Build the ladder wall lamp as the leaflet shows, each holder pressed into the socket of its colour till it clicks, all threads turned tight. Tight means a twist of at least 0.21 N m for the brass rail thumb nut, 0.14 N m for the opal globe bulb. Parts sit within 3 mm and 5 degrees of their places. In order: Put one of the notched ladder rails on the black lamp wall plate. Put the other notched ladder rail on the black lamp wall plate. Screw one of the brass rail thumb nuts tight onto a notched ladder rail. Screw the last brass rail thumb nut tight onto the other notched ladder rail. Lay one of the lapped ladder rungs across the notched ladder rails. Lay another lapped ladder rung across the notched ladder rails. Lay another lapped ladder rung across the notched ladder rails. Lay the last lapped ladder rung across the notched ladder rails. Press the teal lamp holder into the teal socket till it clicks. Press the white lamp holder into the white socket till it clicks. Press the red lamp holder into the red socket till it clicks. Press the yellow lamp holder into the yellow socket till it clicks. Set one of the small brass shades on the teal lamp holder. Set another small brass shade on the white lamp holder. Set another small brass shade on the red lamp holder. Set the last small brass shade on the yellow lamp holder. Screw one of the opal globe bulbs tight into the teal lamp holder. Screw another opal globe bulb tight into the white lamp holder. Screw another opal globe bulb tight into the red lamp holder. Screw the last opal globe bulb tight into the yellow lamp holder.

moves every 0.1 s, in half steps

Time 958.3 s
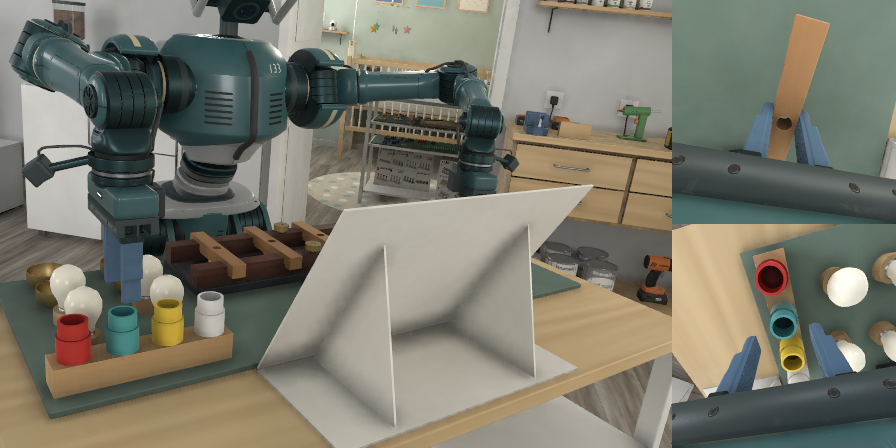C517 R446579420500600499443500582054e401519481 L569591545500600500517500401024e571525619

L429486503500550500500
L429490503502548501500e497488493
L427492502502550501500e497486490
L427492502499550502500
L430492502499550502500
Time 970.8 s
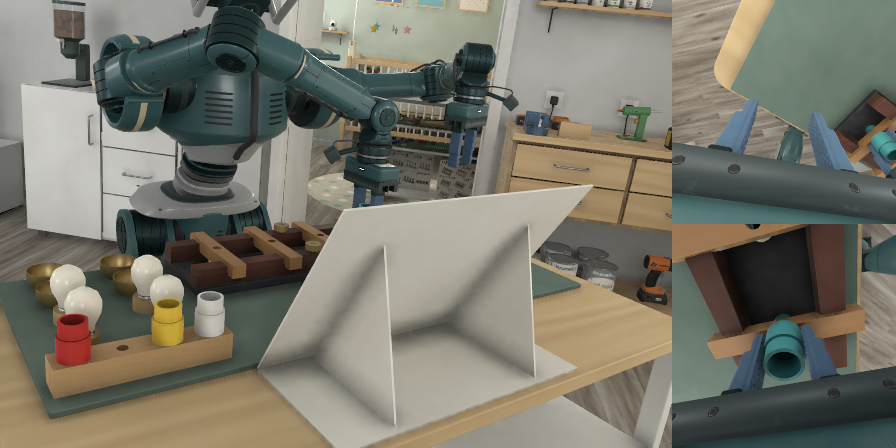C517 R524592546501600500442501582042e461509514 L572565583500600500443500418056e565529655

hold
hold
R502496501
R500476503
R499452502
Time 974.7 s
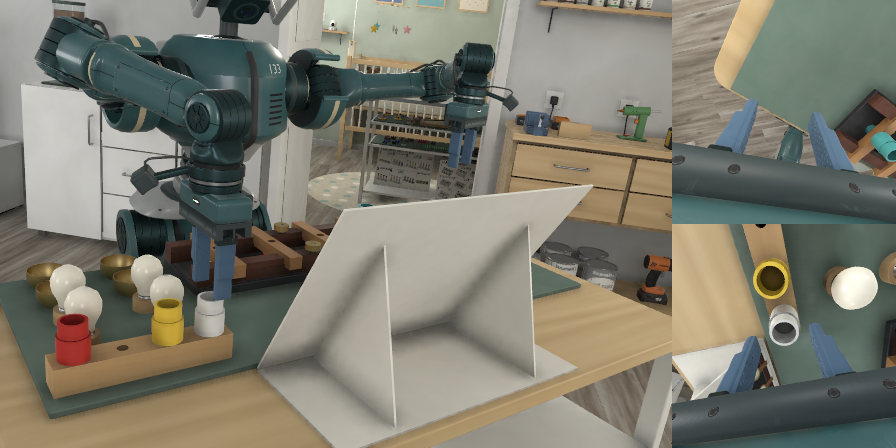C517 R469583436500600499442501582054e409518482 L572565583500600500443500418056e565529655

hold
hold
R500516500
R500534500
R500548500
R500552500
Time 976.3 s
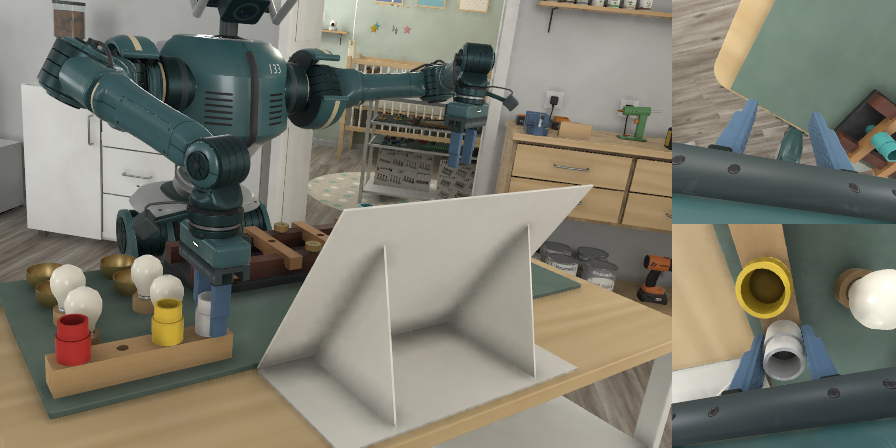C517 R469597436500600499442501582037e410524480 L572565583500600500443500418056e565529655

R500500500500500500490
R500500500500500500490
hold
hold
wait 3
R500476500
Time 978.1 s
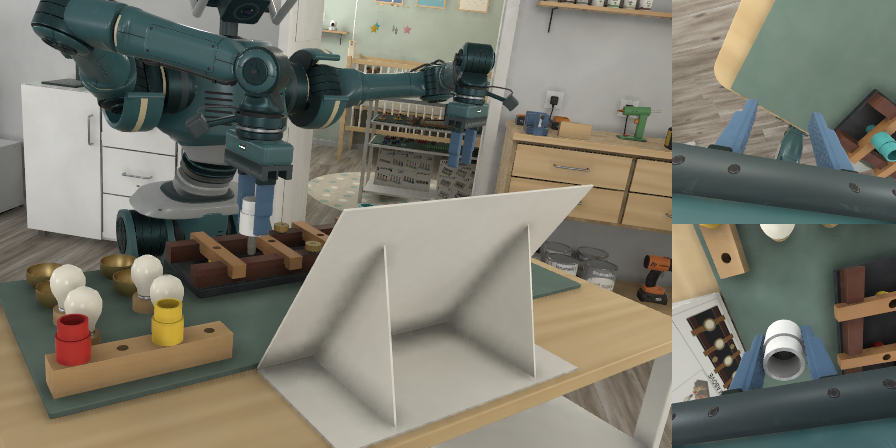C517 R479571465500600499442501582037e407506485 L572565583500600500443500418056e565529655

R535504599e520484510
R535506599e526484511
R535504599e532482513
R536504597e538482515
R535506599
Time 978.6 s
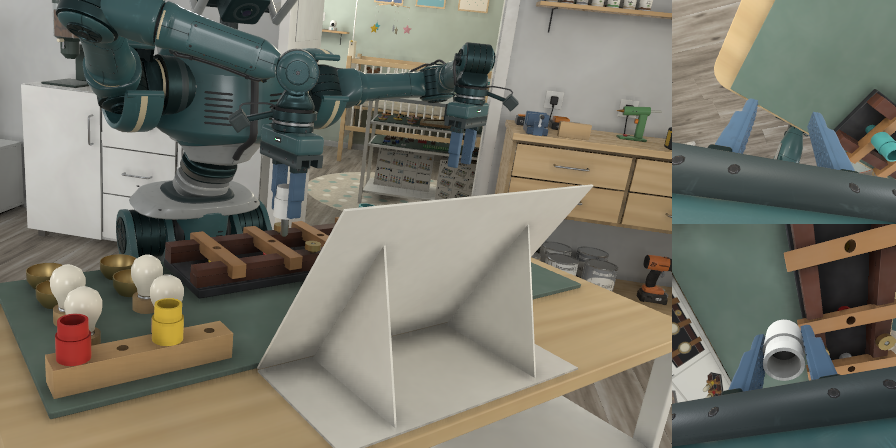C517 R489572492500600499442501582037e415501489 L572565583500600500443500418056e565529655

R534506598
R535506599
R535508596
R535512596
R534518593e562492534
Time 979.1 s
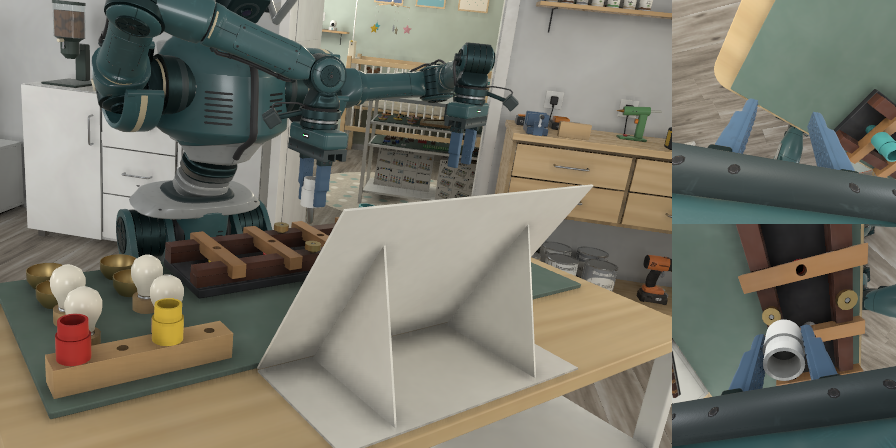C517 R498575519500600499442501582037e430498495 L572565583500600500443500418056e565529655

R530526583e559496535
R519534553
R508536520
R499524504
R500508500
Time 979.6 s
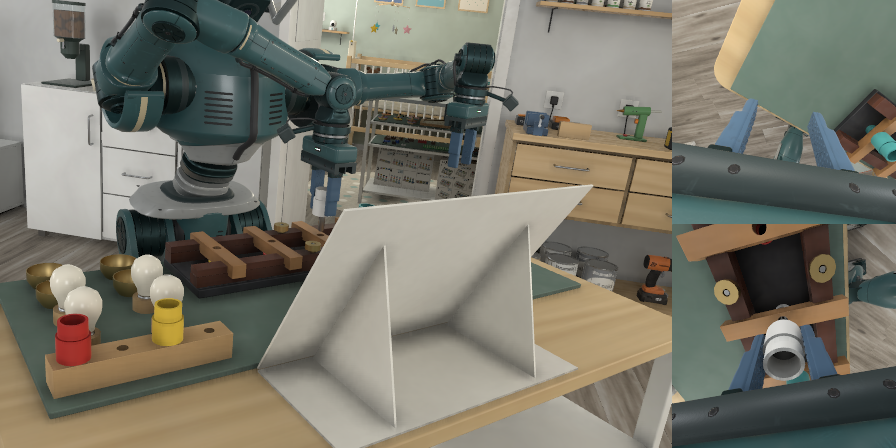C517 R502583531500600500442500582037e440499500 L572565583500600500443500418056e565529655

hold
hold
R498502499
R498506499
R500510500
R500514500
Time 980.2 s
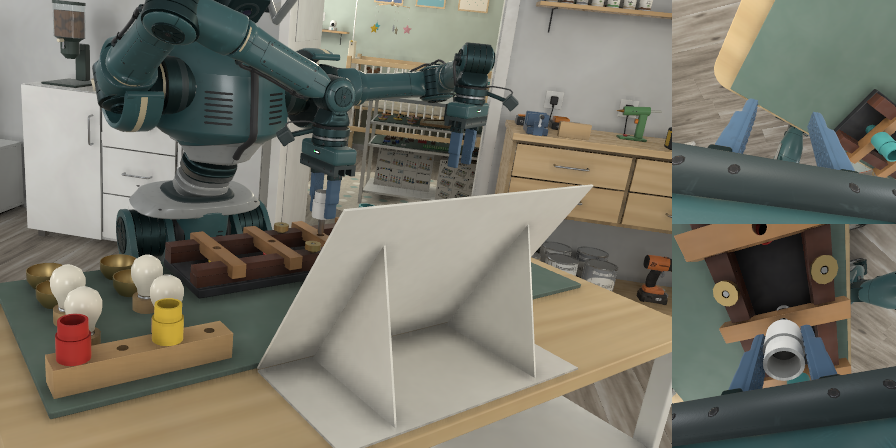C517 R502584531500600500442500582037e440500500 L572565583500600500443500418056e565529655

R500518500
R500520500
R501520498
R501522498
R501526498
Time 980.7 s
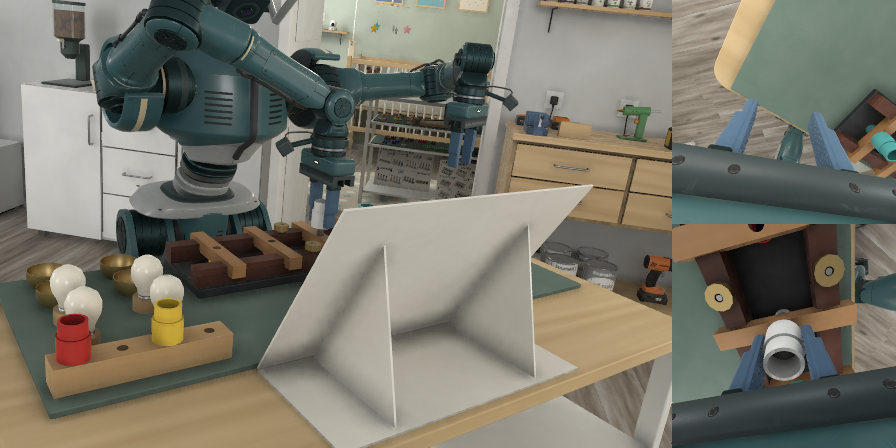C517 R502589531500600500442500582037e442502499 L572565583500600500443500418056e565529655

R500526500
R501532498
R501534498
R501526498
R501516498
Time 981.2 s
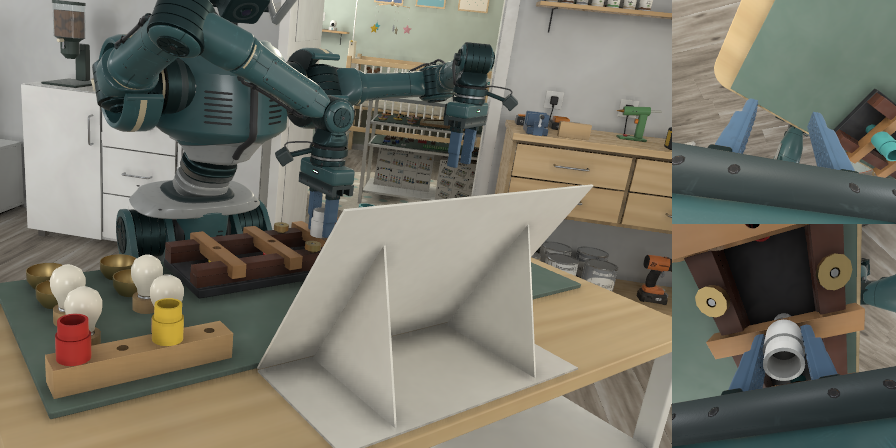C517 R502592531500600500442500582037e443504499 L572565583500600500443500418056e565529655

R501506498
R500498500
R500496500
hold
hold
hold
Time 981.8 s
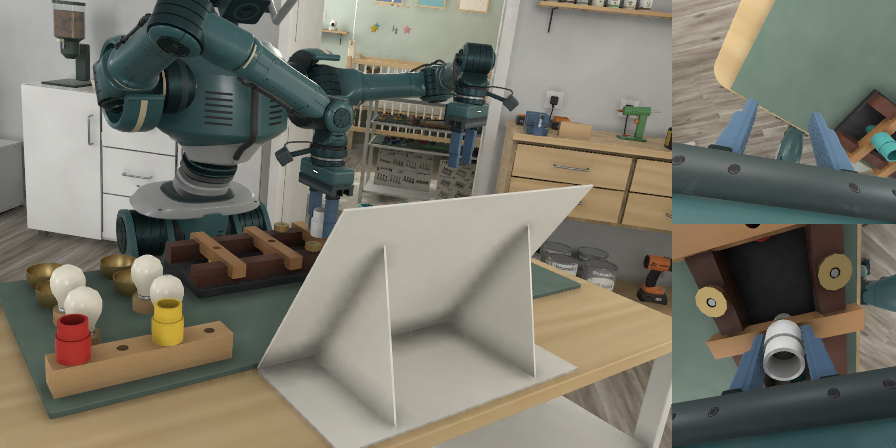C517 R502592531500600500442500582037e443504499 L572565583500600500443500418056e565529655

R500496500500500500513
hold
hold
hold
R500496500
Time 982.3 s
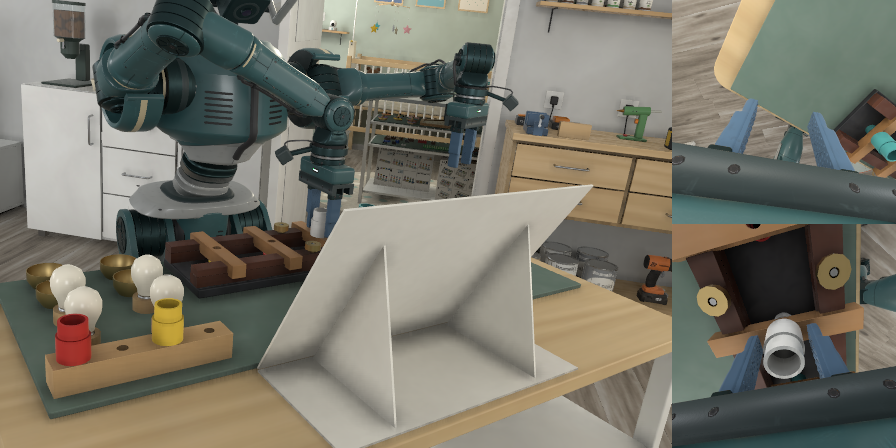C517 R502592531500600500442500582050e442504499 L572565583500600500443500418056e565529655

R500476500
R498452499
R498432496e478466507
R494424488e469462505
R477434459
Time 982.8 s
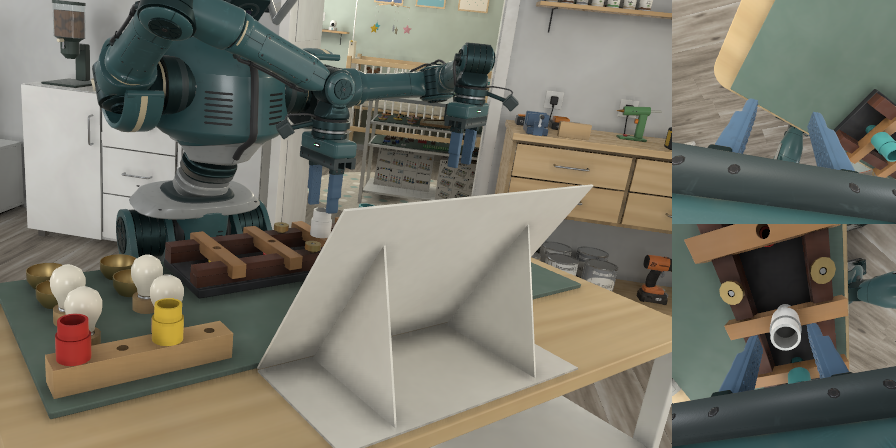C517 R502578530500600500442500582050e437497500 L572565583500600500443500418056e565529655

R460454432
R450476415
R448490411500500500504
R448498411
R449502410e433512477
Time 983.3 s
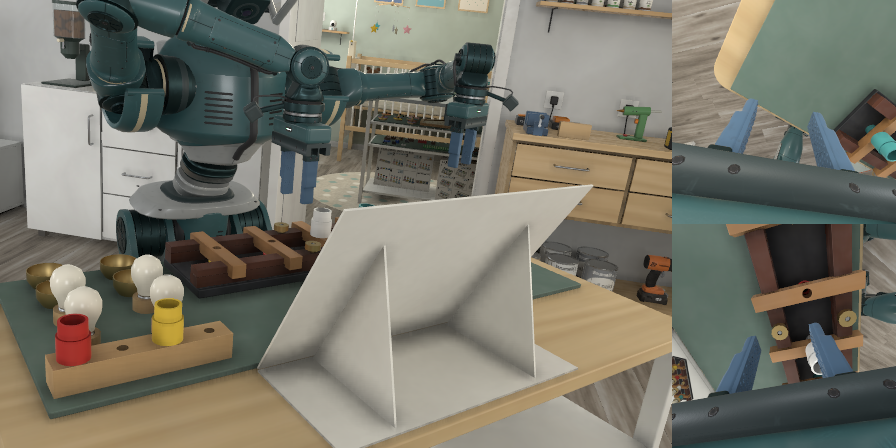C517 R489571508501600500442500582054e417498491 L572565583500600500443500418056e565529655

R447504408
R449504410499500502500
R449504410
R447504408
R447504408e449518493
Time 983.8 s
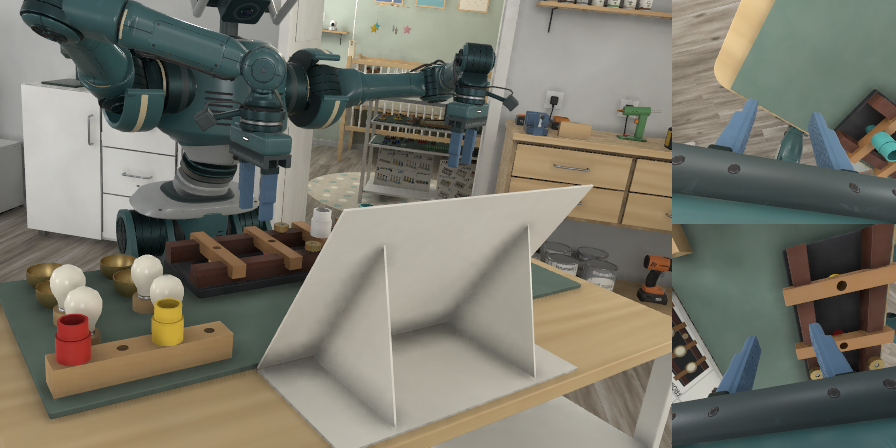C517 R475572483500600500442500582054e401503486 L572565583500600500443500418056e565529655

R448504411e459514495
R447502408e462518495
R449504410e469520495
R449504410e475518497
R449504410e481518496
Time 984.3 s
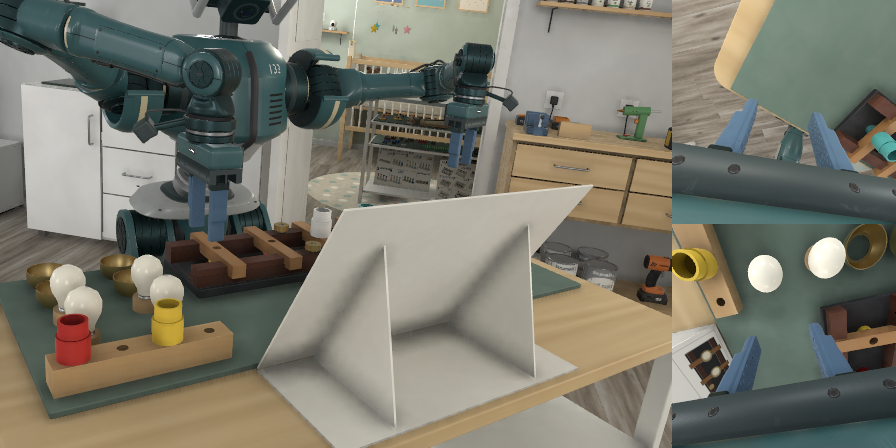C517 R461573458500600500442500582054e391508485 L572565583500600500443500418056e565529655

R449504410e486518495
R447504408e495518494
R449504410e502518494
R449506410e510520493
R451506411e521520491
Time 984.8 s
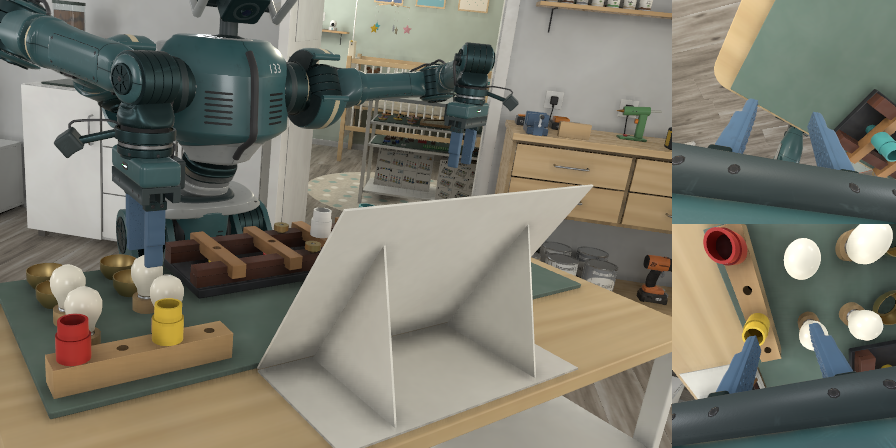C517 R446574433500600500442500582054e390513483 L572565583500600500443500418056e565529655

R451508411e533524489
R453516415498500499500e541530487
R460526425
R474532450
R490536476
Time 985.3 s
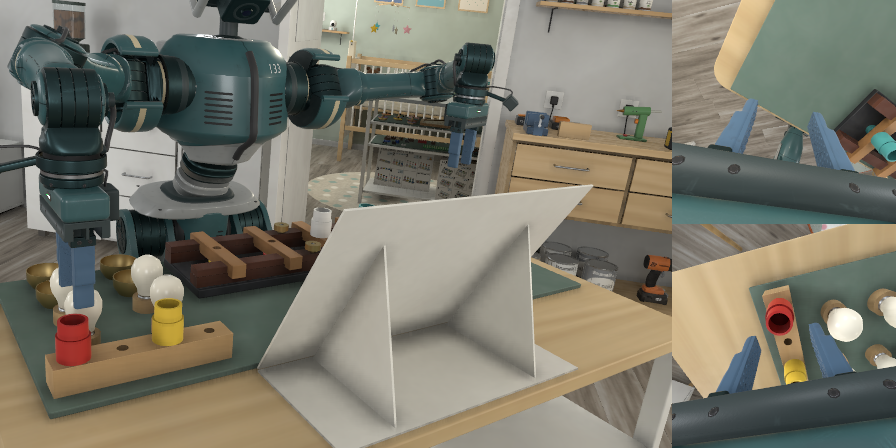C517 R434580413500600500442500582054e401522480 L572565583500600500443500418056e565529655

R500524493
R503510500
hold
hold
R500516500
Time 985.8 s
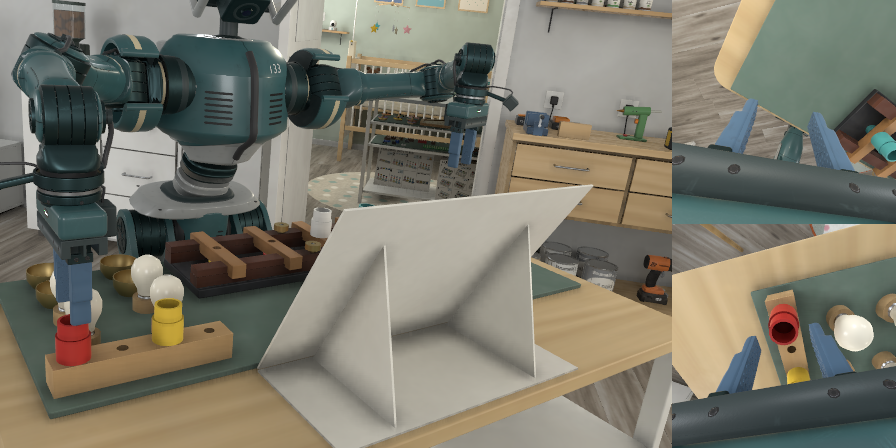C517 R434583412500600499442500582054e402524480 L572565583500600500443500418056e565529655

R500536500
R500550500
R500550500
R500544500
R500534497
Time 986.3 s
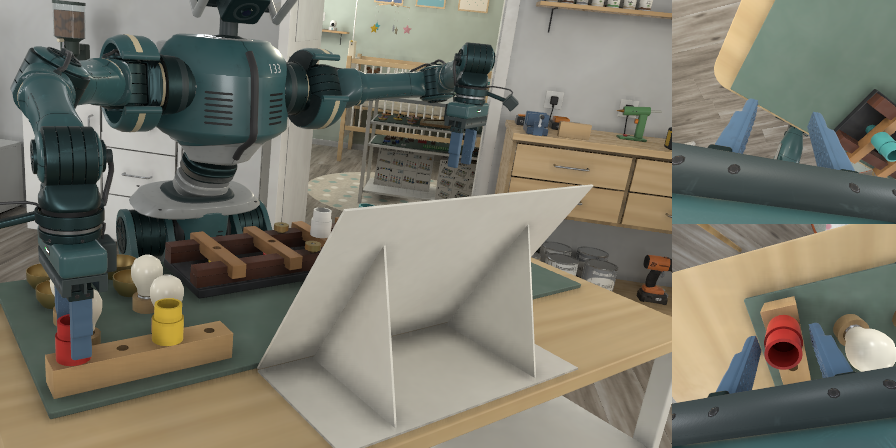C517 R434595412500600499442500582054e402529479 L572565583500600500443500418056e565529655

R500518500
hold
hold
R500500500500500500460
R500500500500500500460
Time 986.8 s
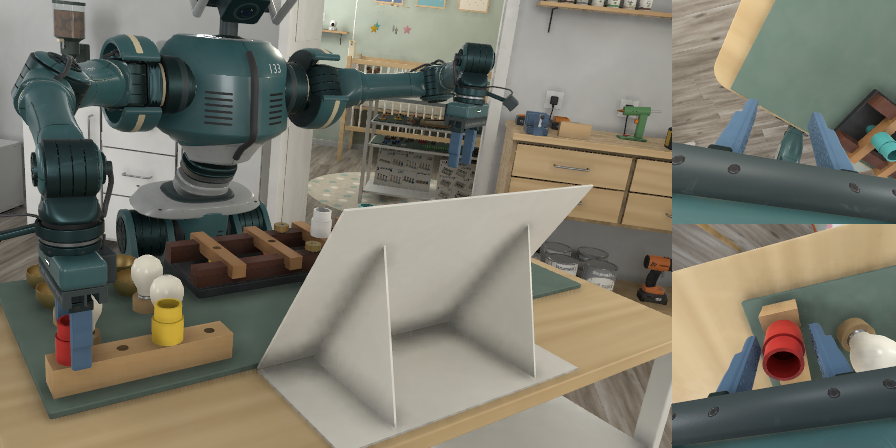C517 R434597412500600499442500582053e402530479 L572565583500600500443500418056e565529655

R500500500500500500460
R500500500500500500460
R500500500500500500463
hold
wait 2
R500474500
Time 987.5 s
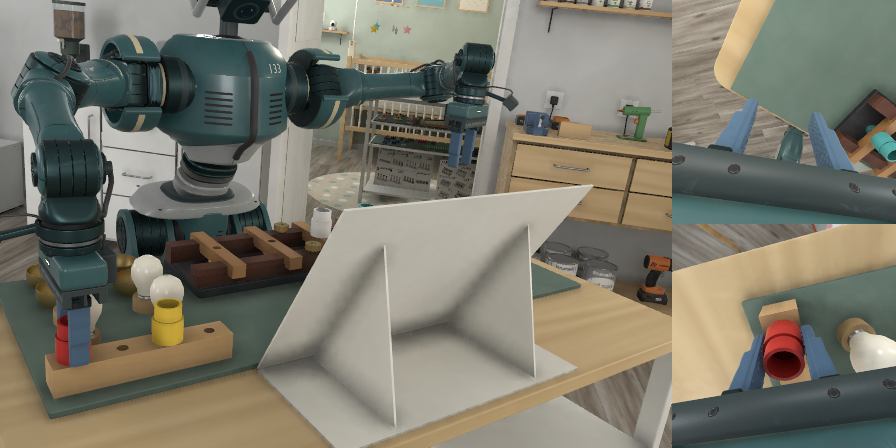C517 R434597412500600499442500582037e402530479 L572565583500600500443500418056e565529655

R500446500
R502422504
R505410513
R514412535
R527422559
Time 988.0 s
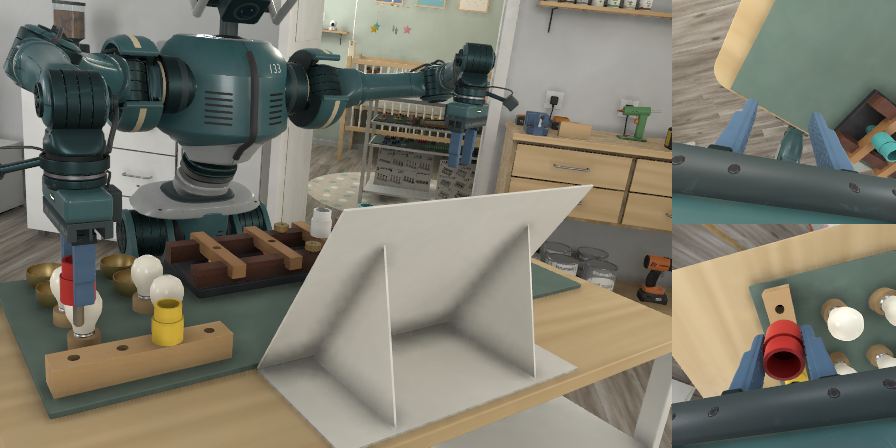C517 R436577415500600499442501582037e397520481 L572565583500600500443500418056e565529655

R535448579e453448518
R541470591
R543488597
R544500600
R544506600
